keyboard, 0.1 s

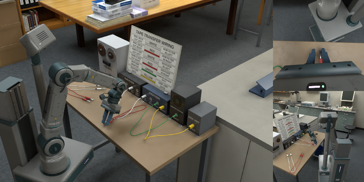R -183 1058 1381, -34 87 -35, -72 -1 69, 21. Base. Camera 1086, 0 53 85, 100 1 0

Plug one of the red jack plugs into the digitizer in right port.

> f3
